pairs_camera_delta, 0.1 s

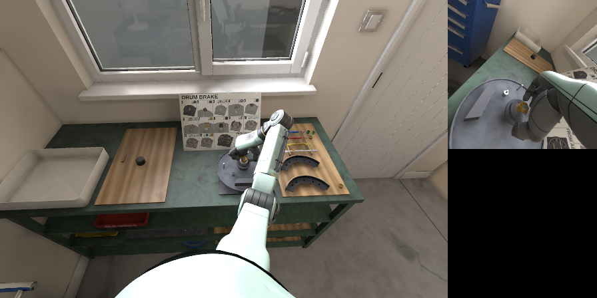R 91 52 897, 0 67 74, -99 -11 9, 18, tips 22 31 129, 23 83 131, 8 53 90, -13 49 80. Base. Head -14 48. Camera 804, 0 -67 -74

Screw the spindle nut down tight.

position x=+1 y=+0 z=+1 rotation rx=+0.0 ry=+0.1 rz=+0.0 grip=-6 thumb thumb_x=+0 thumb_y=+4 thumb_z=+0 index index_x=+0 index_y=-6 index_z=+0 middle middle_x=+0 middle_y=+0 middle_z=+0 ring ring_x=+0 ring_y=+0 ring_z=+0 | base forward=+0 left=+0 turn_left=+0.0
